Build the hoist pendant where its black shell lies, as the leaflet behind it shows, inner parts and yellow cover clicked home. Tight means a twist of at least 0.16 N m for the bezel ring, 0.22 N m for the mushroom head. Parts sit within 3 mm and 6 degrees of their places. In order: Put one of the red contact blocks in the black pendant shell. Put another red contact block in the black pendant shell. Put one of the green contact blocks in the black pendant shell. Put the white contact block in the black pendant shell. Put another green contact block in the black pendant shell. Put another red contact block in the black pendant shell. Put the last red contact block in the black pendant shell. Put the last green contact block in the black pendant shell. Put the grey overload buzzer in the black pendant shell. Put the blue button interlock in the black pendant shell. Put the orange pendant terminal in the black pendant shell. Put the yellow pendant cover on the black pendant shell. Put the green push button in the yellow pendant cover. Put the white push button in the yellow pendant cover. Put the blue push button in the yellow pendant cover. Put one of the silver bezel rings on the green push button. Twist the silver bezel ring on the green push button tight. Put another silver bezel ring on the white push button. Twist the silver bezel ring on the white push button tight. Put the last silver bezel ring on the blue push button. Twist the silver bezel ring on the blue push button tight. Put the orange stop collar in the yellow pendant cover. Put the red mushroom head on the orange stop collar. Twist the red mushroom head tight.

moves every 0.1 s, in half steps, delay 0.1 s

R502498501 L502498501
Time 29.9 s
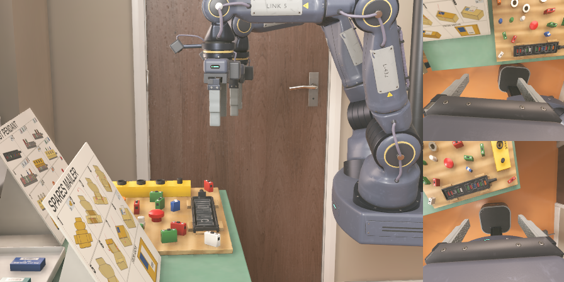C512 R515569659500600500513500599110e583499697 L502559565500600500513500599110e581499567

B502503504
B508511514
B515521528
B521532542
B527541554
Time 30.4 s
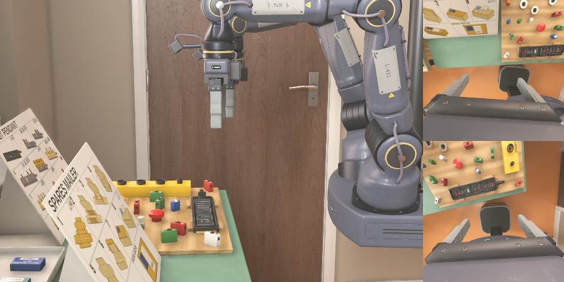C512 R510569648500600500507500600110e577499692 L502559554500600500507500600110e580500561

B531548563
B533553569
B533553569
B534554570
B532550565
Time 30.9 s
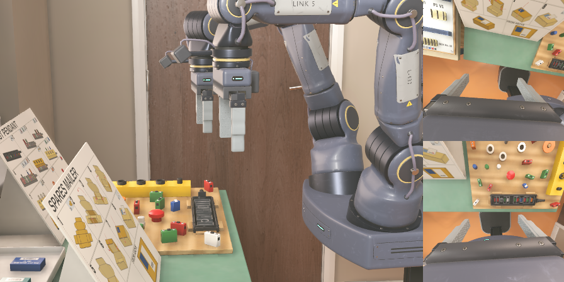C512 R493569593500600500483500599110e549499655 L508559500500600500483500599110e582499529

B529544558
B524537550
B518527536
R503498510 B511517523
hold
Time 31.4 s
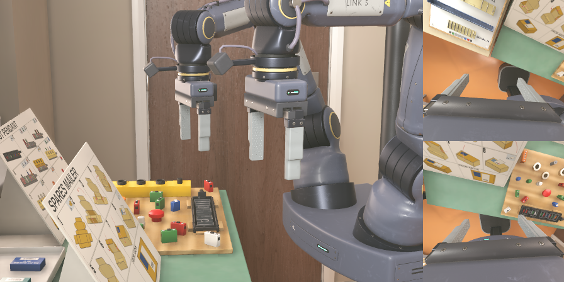C512 R490569551500600500465500594110e532499619 L522559462500600500465499594110e590499502

hold
hold
hold
hold
hold
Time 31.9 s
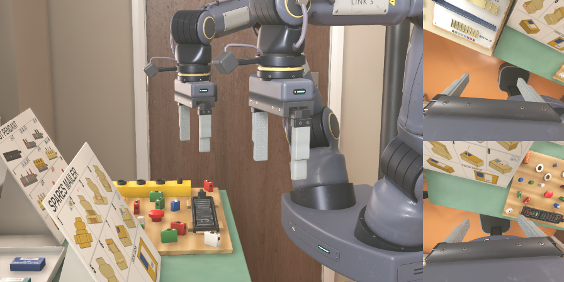C512 R490569550500600500465500594110e531499616 L522559461500600500465500594110e591499500

R501498503
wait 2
R501500503
R499506508500498500500
R498514516500494500481
R494528530500486500500
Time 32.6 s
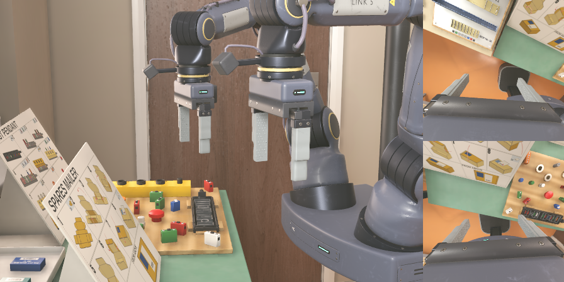C512 R489570551500600500464500593110e531499616 L522559461500600500465500594110e591499500

R492542542500480500460
R489556555498474499460
R485566565498470499460
R483570571499468502460
R483570571499466502470
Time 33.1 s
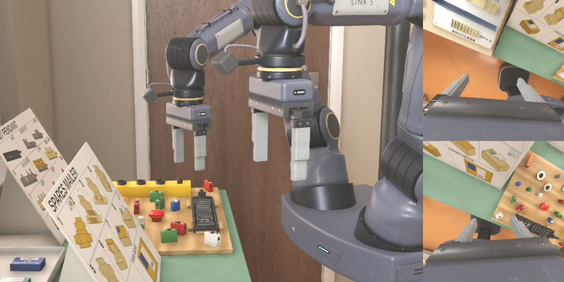C512 R486584564500600500444501583069e529498623 L522559461500600500465500594110e591499500

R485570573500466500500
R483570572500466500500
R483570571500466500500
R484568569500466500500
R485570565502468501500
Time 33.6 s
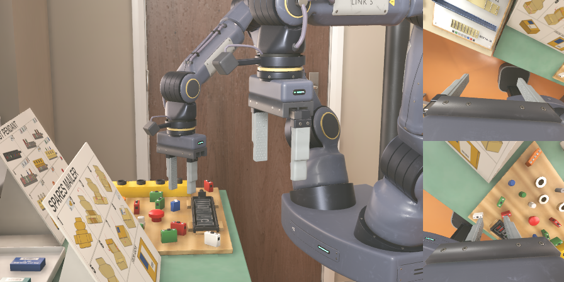C512 R481603582500600499421501561046e525500630 L522559461500600500465500594110e591499500

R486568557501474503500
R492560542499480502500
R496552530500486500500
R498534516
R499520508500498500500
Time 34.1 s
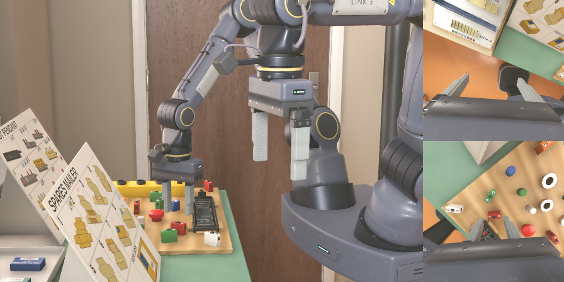C512 R478620594500600500410500544046e518504632 L522559461500600500465500594110e591499500

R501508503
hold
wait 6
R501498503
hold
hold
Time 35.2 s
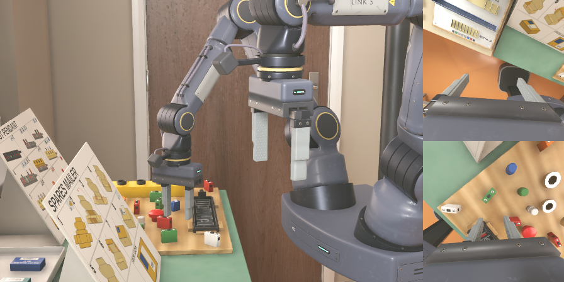C512 R478622594500600500410500544046e516505631 L522559461500600500465500594110e591499500

R502498501
R501498503
R492498510
R481500523
R467500539500502500500
R460500552
R468498542499502502500
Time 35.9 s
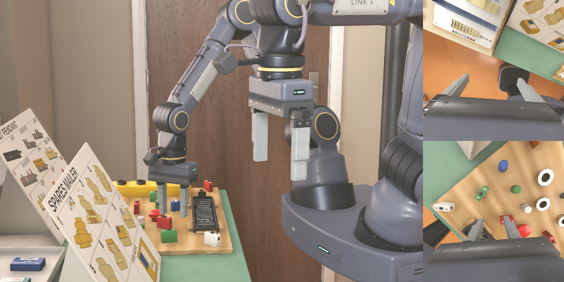C512 R474622599500600500410500544046e516506634 L522559461500600500465500594110e591499500

R481500525
R492506510
R499514504
R502520501
R502522501
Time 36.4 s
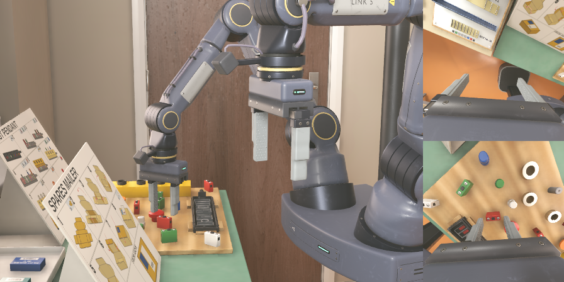C512 R469623605500600500411500545046e514507636 L522559461500600500465500594110e591499500

R502518501
R502512501
R502506501
R502504501500500500460
R502502501500500500460
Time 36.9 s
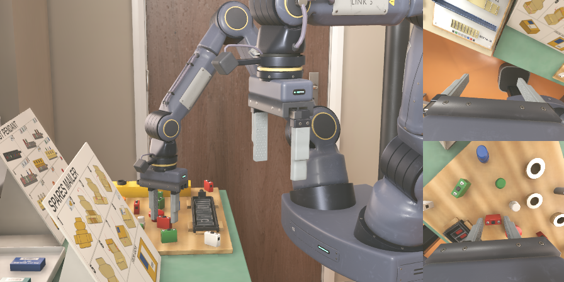C512 R469628605500600500411500545046e511509635 L522559461500600500465500594110e591499500

R500500500500500500460
hold
R502498501500500500464
hold
hold
R502490501
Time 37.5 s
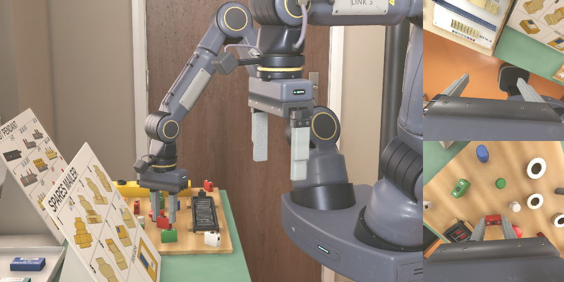C512 R469628605500600500411500545035e511509634 L522559461500600500465500594110e591499500

R504478501
R513458500500494500500
R529444497500484500500
R551448495500470500500
R570462493500460500500
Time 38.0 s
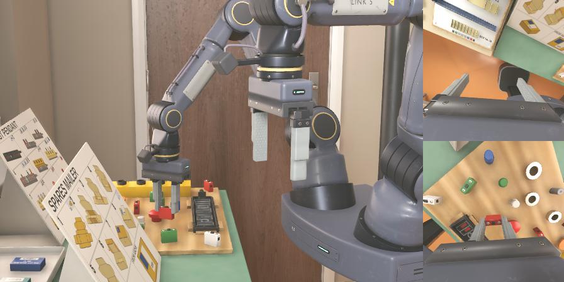C512 R472620604500600500408500540035e517505637 L522559461500600500465500594110e591499500

R584484491500452500500
R584506491500450500500
R568522492501460498500
R546532495501472498500
R527528497
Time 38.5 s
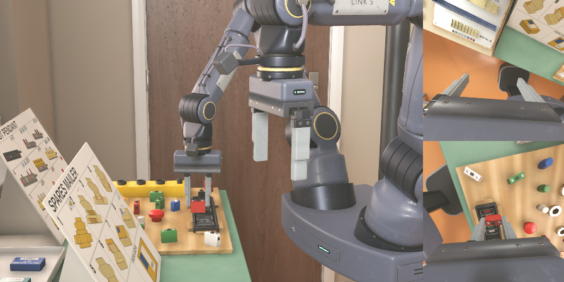C512 R491618602500600500400500501035e526501642 L522559461500600500465500594110e591499500

R511518500500494500500
R504508501
hold
hold
hold
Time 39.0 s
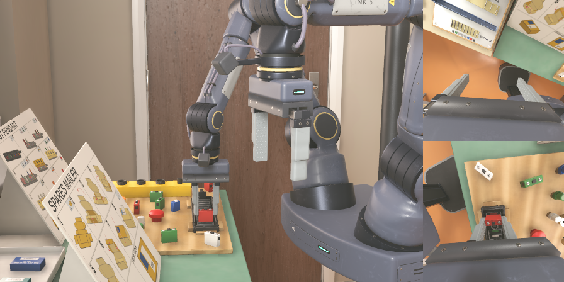C512 R495622602500600500400500494035e524502640 L522559461500600500465500594110e591499500

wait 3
R500506500
R500512500
R502514501
R502512501
R502510501
R502508501
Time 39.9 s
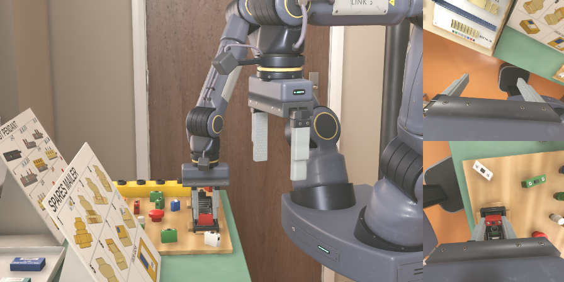C512 R494625602500600500400500494035e522503638 L522559461500600500465500594110e591499500

hold
hold
hold
R501506503
R501514503
R502518501
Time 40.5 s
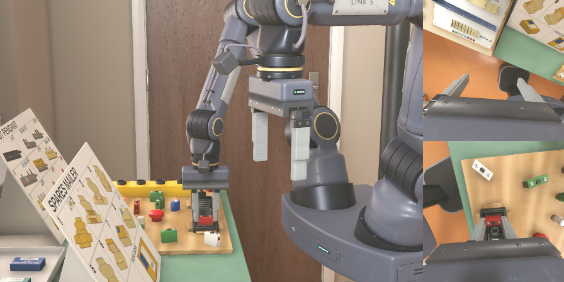C512 R494627602500600500400500494035e520503637 L522559461500600500465500594110e591499500

R502524501
R502524501498500499500
hold
R502516501
R502506501
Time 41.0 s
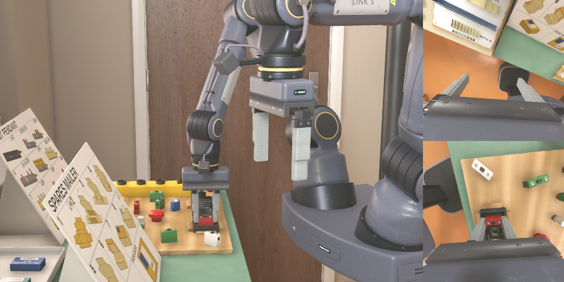C512 R494627602500600500400500494035e520503637 L522559461500600500465500594110e590499500

R502500501
R502494501
hold
hold
R501500503
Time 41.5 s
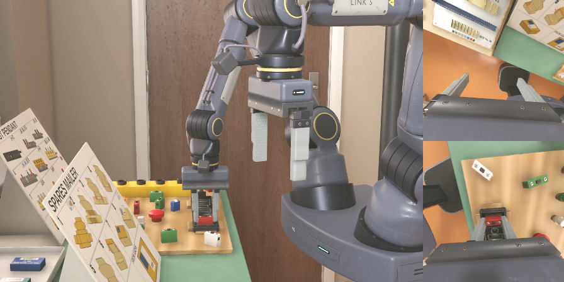C512 R494627602500600499400500494035e521503638 L522559461500600500465500593110e590500500

R501506503
hold
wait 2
R502500501
hold
hold
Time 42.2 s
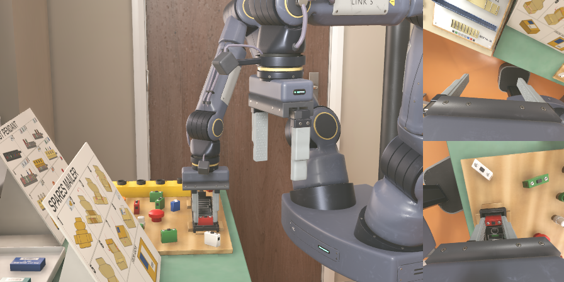C512 R494627602500600499400500494035e520503638 L522559461500600500465500594110e591499500

hold
R501500503500500500510
R501500503500500500508
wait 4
R502494501
R503486499
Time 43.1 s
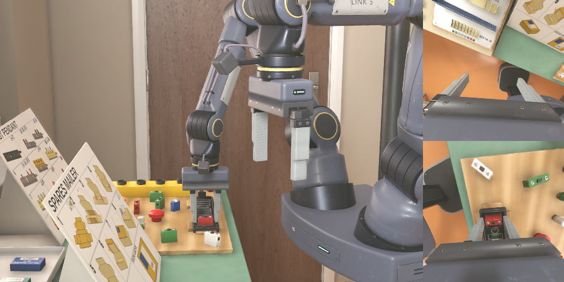C512 R494627602500600500400500494043e520503638 L522559461500600500465500594110e591499500

R500478500
R499468502
R495468507500508500500
R481482517500520500500
R462494529500538500503
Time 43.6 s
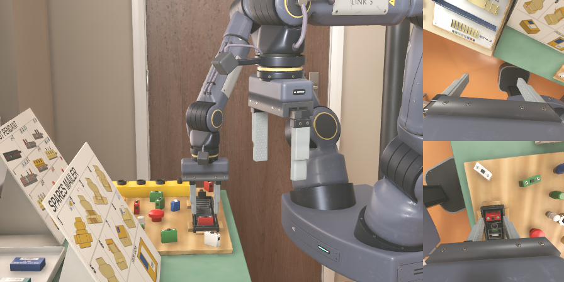C512 R494621602500600500400500496043e525501641 L522559461500600500465500594110e591499500

R442498543500558500500
R427500555500572500500
R415500567500586500500
R409500572500592500500
R407500571500592500500
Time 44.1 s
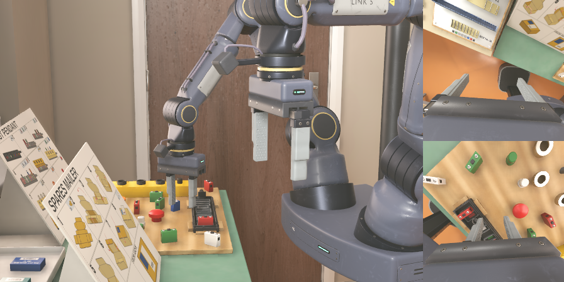C512 R477620614500600500414500551046e522503642 L522559461500600500465500594110e591499500

R408500569500592500500
R415498565500584500500
R427498557502574501500
R446500545501556503500
R465502528499538502500
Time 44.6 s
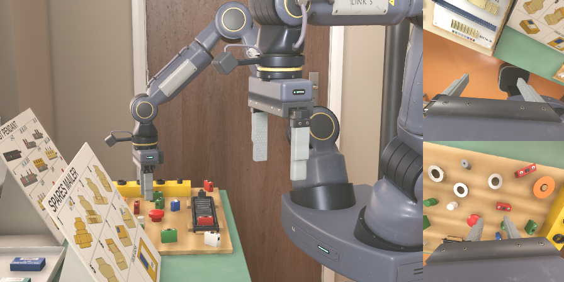C512 R454620632501600499476501597046e512509641 L522559461500600500465500594110e591499500

R484506516500518500500
R494508504500506500500
hold
R502500501
hold
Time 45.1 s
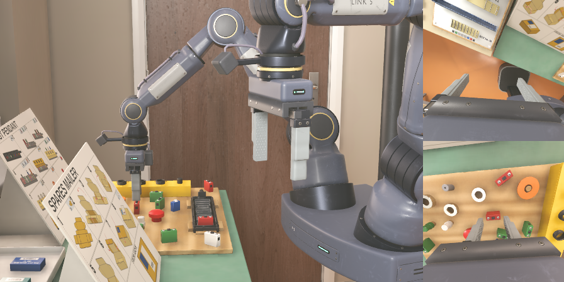C512 R449622635500600499494501600046e508512641 L522559461500600500465500594110e591499500

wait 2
R503506499
R504514499
R504520501
R502520501
R502518501
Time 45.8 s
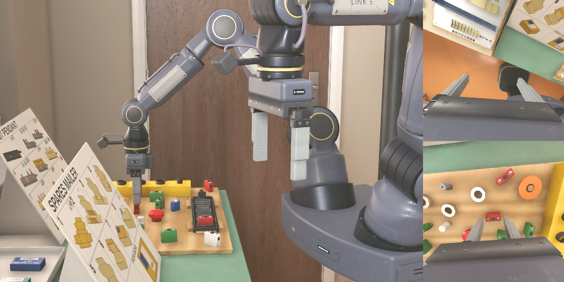C512 R449625636500600499493501600046e507513641 L522559461500600500465500594110e591499500

R502514501
R502508501
R502504501502500501460
R502500501502500501460
R502498501500500500460
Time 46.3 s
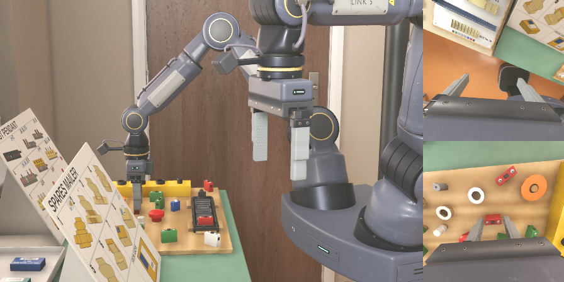C512 R449628636500600500493500600046e505515640 L522559461500600500465500594110e591499500

R502498501500500500464
R500496500
R502488501
R504474499499498502500
R513456492499488502500
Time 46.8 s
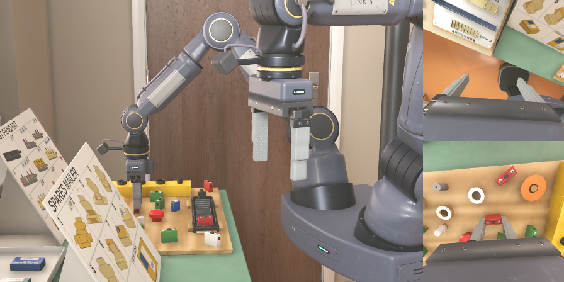C512 R449627636500600500493500600035e506514640 L522559461500600500465500594110e591499500

R527444484500474500500
R546448472501456498500
R565464459501438498500
R580482448500422500500
R590492443500412500500
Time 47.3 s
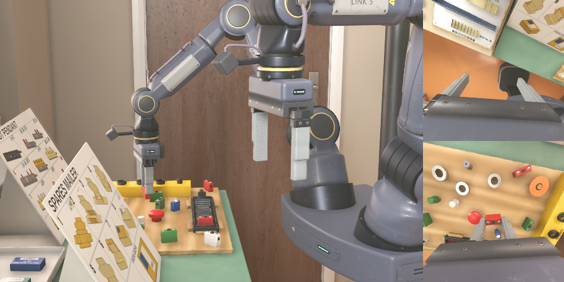C512 R458616630500600500463500593035e517506642 L522559461500600500465500594110e591499500

R595498440500408500500
R595500440498406499500
R590498443498412499500
R584500447500418500500
R569504456500432500500
